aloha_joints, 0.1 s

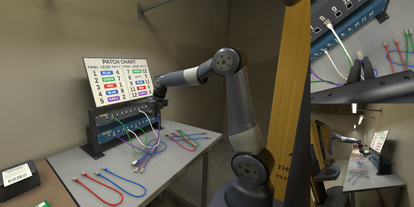R joints 3 21 77 -8 58 20, 579 -55 1027, 40 -15 -91, -34 -94 0, 10. Torso joints 404. Base. Camera -25 585 1298, 66 -71 -22, -74 -68 -3
[0.054, 0.367, 1.352, -0.147, 1.006, 0.342, 0.10, 0.404, 0.000, 0.000, 0.000]

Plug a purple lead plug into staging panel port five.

[0.011, 0.312, 1.380, -0.110, 0.957, 0.226, 0.00, 0.404, 0.000, 0.000, 0.000]
